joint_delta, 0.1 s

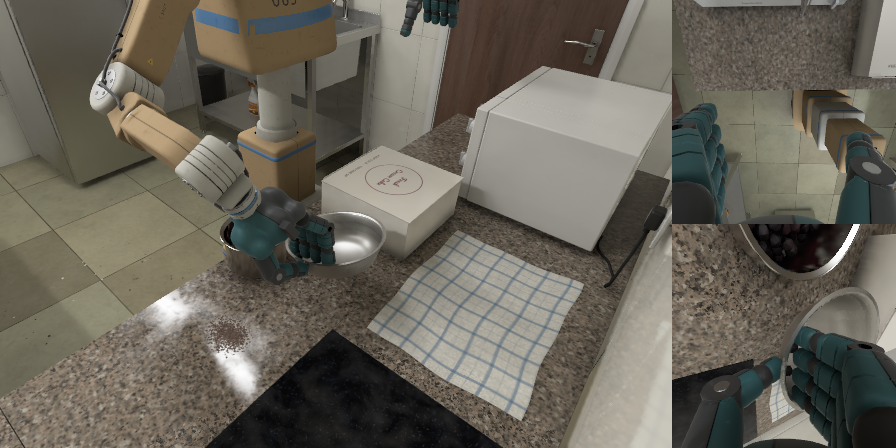R joints 15 47 75 -105 84 82, 519 -426 125, 21 47 -85, -8 88 47, 9, tips 0 -12 178, 43 22 183, 14 22 183, -14 22 183, -43 22 183. L joints 14 99 143 -74 91 -34, 282 336 385, 0 0 -100, 0 -100 0, 156, tips 0 97 180, 43 -93 183, 14 -93 183, -14 -93 183, -43 -93 183. Torso joints 693. Camera 936 -856 671, -49 62 -61, 77 64 3

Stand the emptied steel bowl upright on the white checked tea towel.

R533467474428546576491t500523488i500490496m500490497r500490497l500490496 L499501500500499499500
